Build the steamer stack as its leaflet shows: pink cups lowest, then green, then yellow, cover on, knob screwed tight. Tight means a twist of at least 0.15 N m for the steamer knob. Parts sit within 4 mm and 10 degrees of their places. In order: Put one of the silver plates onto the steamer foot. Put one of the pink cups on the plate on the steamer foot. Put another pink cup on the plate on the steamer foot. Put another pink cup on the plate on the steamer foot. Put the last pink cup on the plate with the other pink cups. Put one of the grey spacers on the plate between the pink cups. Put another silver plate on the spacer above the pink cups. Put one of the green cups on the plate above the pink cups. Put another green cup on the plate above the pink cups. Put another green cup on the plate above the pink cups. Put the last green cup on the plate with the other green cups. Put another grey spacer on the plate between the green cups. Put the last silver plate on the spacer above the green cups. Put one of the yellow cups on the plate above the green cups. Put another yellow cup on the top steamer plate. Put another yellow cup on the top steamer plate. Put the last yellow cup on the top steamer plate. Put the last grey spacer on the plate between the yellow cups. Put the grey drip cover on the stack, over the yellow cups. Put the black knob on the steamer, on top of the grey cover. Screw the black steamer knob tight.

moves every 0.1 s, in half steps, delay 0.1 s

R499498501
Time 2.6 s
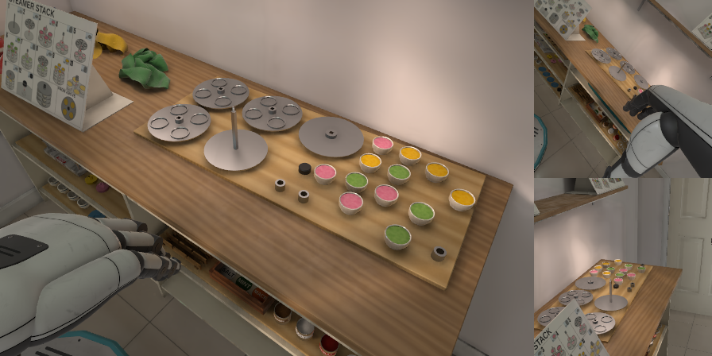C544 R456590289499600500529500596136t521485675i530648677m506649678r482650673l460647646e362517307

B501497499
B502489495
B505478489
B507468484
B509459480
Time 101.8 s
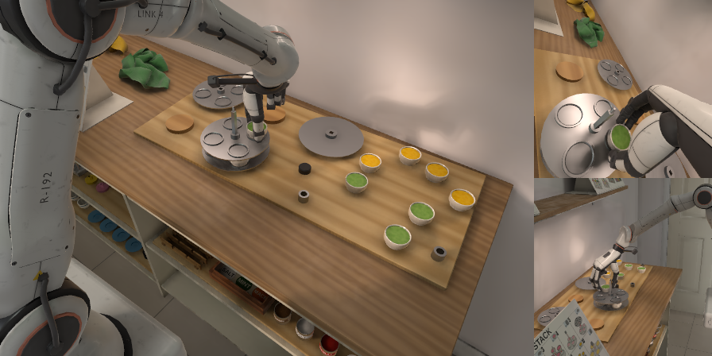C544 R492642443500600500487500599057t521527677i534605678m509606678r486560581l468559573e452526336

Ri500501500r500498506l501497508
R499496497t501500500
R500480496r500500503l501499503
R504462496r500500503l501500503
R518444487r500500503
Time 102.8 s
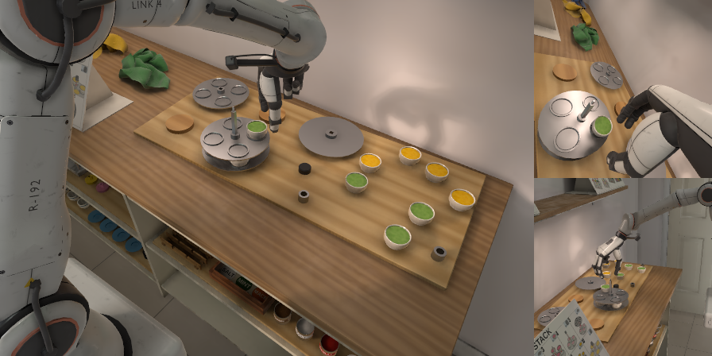C544 R507628434500600501485499599061t522525677i534607678m509608678r486558593l469556584e456524329

R592514441498496499500
R588516443498494499500
R588518443498494499500
R591516443498494499500
R589516442498494499500
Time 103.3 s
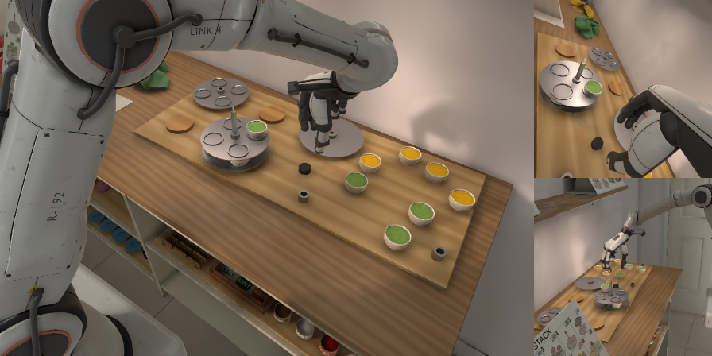C544 R529632420500600501480499598061t522525677i534607678m509608678r486557594l469556584e466528329

R589516442498496499500
R588516443500496500500
R591516443500494500500
R588516443498494499500
R586516444498496499500
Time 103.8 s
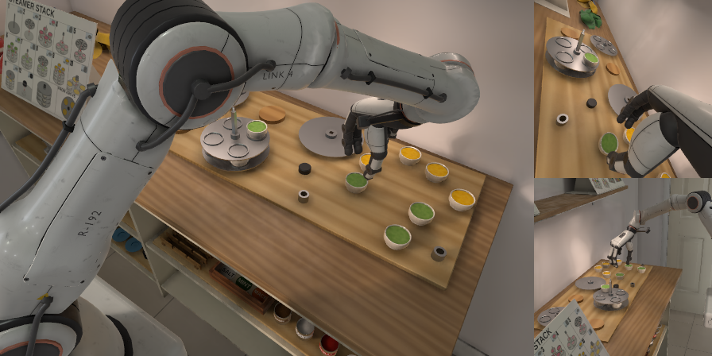C544 R557637403499600501474499596061t522525677i534607678m509608678r486557594l469556584e485541327

R586518444498496499500
R586520444499496497500
R578520452
R568522458498498499500
R546522471
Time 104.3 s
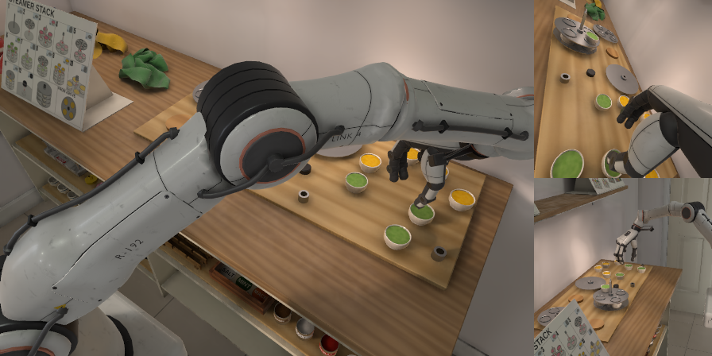C544 R580643389499600500470500595061t522525677i534607678m509608678r486557594l469556584e502559324

R524520483
R508510493
hold
R497498501501500498500
hold
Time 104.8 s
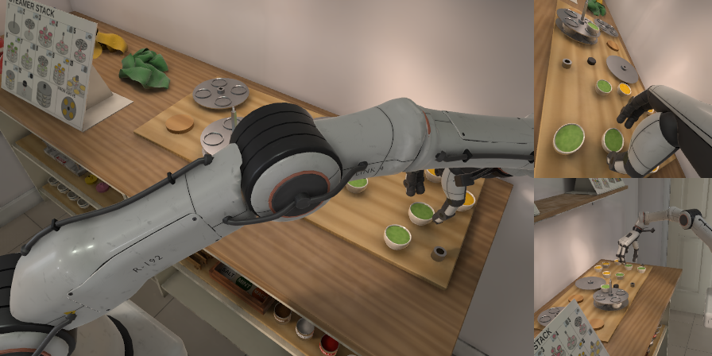C544 R586647385499600500470500595061t522525677i534607678m509608678r486557594l469556584e504563324

hold
hold
hold
R496496500
R495496502
hold
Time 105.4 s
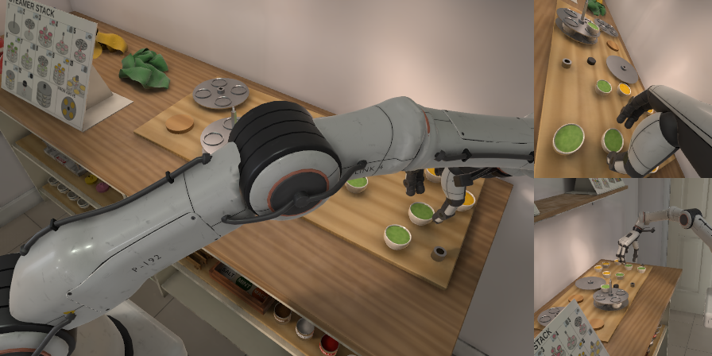C544 R586646386500600500470500595061t522525677i534607678m509608678r486557594l469556584e504563324

hold
hold
R498508499
R498520499
R498530499
R498532499
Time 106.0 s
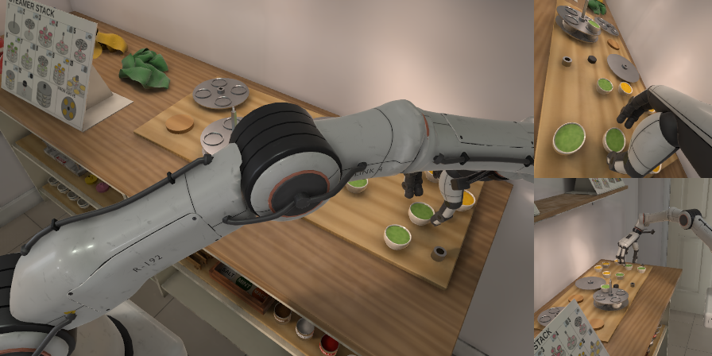C544 R586650386500600500470500595061t522525677i534607678m509608678r486557594l469556584e504564324

R498528499
R496520498
R496508498
R498500499
hold
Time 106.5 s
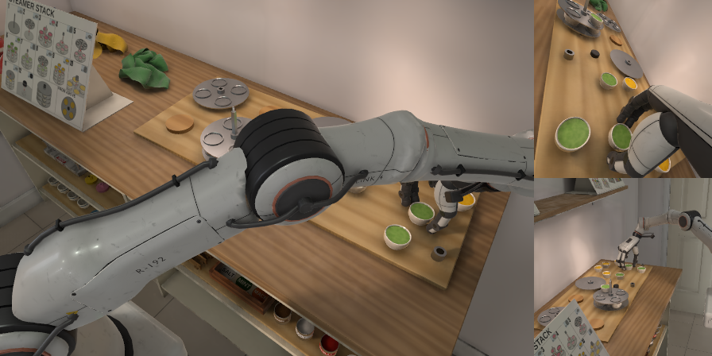C544 R586656386500600500470500595061t522525677i534607678m509608678r486557594l469556584e505566324

hold
Rt500503500i500497500m500496499
Rt500505500i500495500m500494499
Rt500505500i500495500
Rt500504500i500495500m500495500
Rt500504500i500495500m500496500
Rt500504500i500495500m500496500
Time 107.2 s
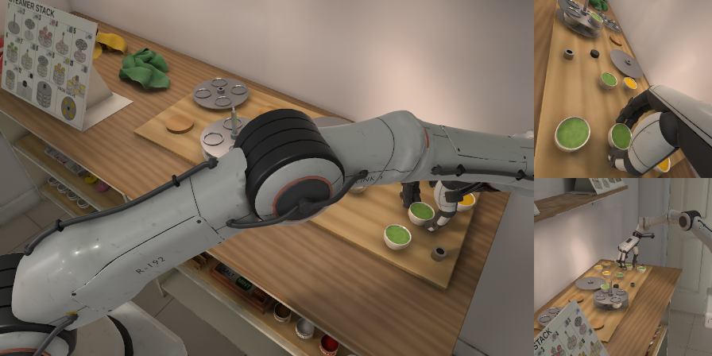C544 R586656386500600500470500595048t522531677i534600678m509600678r486557594l469556584e505566324

Rt500503500i500499500m500499500
Rt500509498i499497499m500497499r500501497l501500498
Rt501514497i499494498m500495498r500500496l501501496
Rt501515497i499493498m500494498r500500496
R496496498t501515497i499491498m500492498r500500496l501501496
R493482501r500500496l501501497
R487466503r500501496l500501497
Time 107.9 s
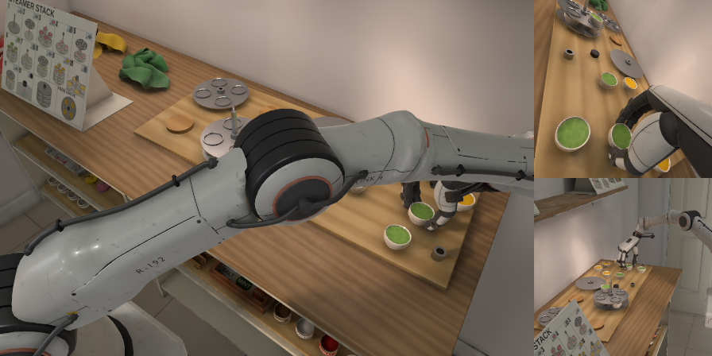C544 R585656385500600500470500595046t522532676i534599678m509600678r486557589l470557580e505566324

R463456511500496500500r500501496l500501497
R436456517500492500500
R415464523500490500500i499492499r500501496l500501497
R404472526500488500500
R402480527499486502500r499501497l500501497
